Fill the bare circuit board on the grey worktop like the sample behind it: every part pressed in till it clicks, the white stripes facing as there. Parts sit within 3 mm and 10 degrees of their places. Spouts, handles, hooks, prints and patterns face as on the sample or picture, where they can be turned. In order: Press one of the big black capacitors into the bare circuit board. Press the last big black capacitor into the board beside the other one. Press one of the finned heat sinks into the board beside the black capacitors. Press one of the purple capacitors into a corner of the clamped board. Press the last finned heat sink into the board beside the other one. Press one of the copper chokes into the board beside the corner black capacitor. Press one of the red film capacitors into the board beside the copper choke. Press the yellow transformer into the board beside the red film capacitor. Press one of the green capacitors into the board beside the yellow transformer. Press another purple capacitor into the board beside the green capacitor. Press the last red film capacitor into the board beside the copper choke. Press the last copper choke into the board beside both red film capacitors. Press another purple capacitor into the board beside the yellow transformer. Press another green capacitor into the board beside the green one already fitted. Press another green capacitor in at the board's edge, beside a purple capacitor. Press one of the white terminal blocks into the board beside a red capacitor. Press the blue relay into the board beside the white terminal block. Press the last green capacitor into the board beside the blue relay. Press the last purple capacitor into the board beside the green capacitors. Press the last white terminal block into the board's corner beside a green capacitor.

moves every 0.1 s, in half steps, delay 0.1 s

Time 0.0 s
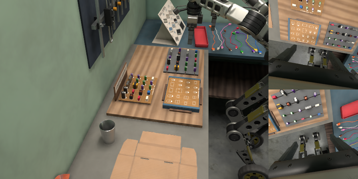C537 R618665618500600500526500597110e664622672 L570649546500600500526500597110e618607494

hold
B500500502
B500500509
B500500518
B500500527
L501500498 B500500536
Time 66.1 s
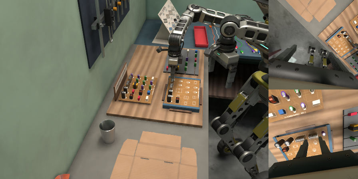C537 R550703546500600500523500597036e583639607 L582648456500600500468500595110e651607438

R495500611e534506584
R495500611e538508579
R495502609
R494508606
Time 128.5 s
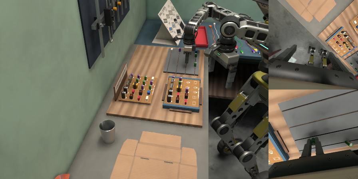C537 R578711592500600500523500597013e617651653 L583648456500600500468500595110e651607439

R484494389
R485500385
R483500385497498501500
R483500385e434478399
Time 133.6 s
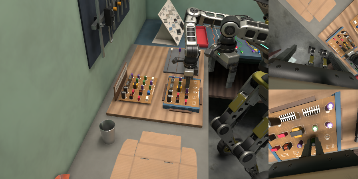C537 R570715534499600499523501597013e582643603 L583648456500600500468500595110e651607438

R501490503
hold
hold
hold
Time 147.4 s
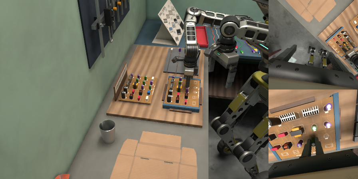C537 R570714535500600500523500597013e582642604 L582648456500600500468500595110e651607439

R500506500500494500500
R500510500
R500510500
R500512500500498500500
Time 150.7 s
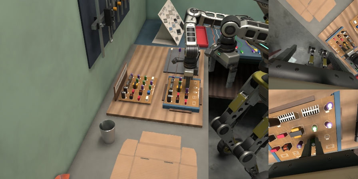C537 R570716534500600500522500597013e582643603 L583648456500600500468500595110e651607438

R499526502501502498500
hold
hold
R501530503
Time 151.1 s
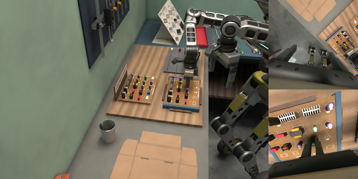C537 R570716534500600500522500598013e582643603 L583648456500600500468500595110e651607438

R501534503
R501536503
R501540503
hold
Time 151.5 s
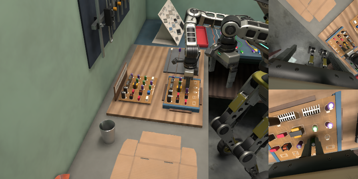C537 R570716534499600500522501598013e582643603 L583648456499600500468500595110e651607438

hold
R501518503
R499504502
R499502502
R499502502500500500510
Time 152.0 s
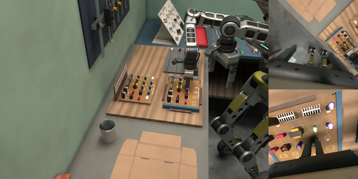C537 R570717534500600500522500598013e581644603 L582649456500600500468500595110e651608438

R499502502500500500507
hold
hold
hold
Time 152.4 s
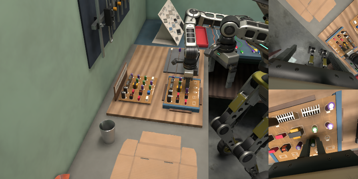C537 R570717534500600500522500598020e582644603 L582648456500600500468500595110e651607439

hold
R501472498
R502444501
R504430510e510464517
R510434528500500500509e515462530
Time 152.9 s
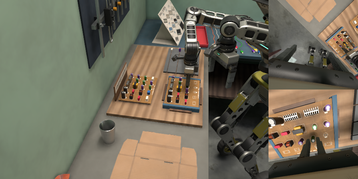C537 R570709535500600500522500598020e582641604 L582648456500600500468500595110e651607439

R521452554
R530474582
R535490597
R538498601
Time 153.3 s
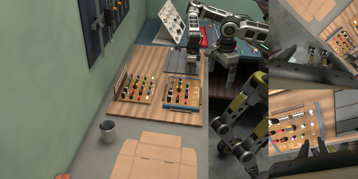C537 R575700548500600499522501598029e587636616 L582648456500600500468500595110e651607438

R539500599
R538500601
R538500601
R538502601
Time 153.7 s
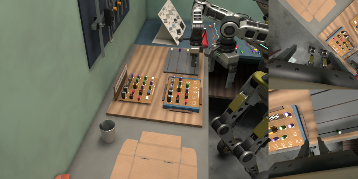C537 R583700569500600499522501598029e599640637 L582648456500600500468500595110e651607438

R536506600
R536514595
R529532575
R520548552
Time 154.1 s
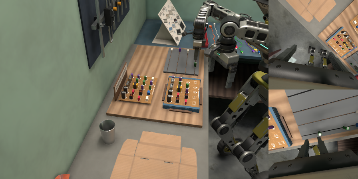C537 R591702589500600499522501598029e619649654 L582648456500600500468500595110e651607438

R509550525
R503542508
R500526500
hold
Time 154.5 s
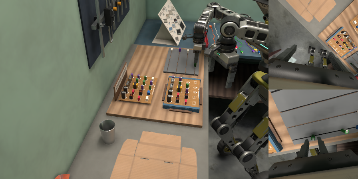C537 R593712594500600500522500598029e627654658 L582648456500600500468500595110e651607438

hold
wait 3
R498498499
hold
hold
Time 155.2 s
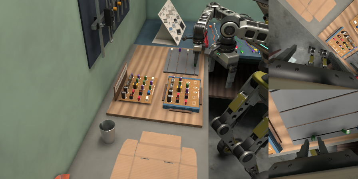C537 R592712594500600500522500598029e626654658 L582648456500600500468500595110e651607438

hold
R500518500
R500534500
R500534500
R500524500
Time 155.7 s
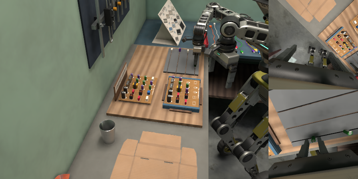C537 R592715594500600500522500598029e626654658 L582648456500600500468500595110e651607438

R503514499
hold
R500500500
R500498500500500500471
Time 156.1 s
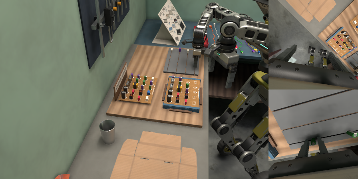C537 R593719594500600500522500598029e626654658 L582648456500600500468500595110e651607438

hold
R500500500
hold
hold
hold
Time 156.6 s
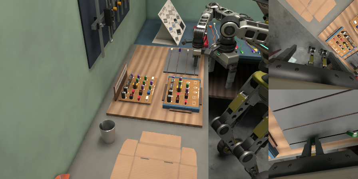C537 R593718594500600500522500598013e626654658 L582648456500600500468500595110e651607438

R499478497
R496458490
R485454468
R476462444e429464463 Le500500500
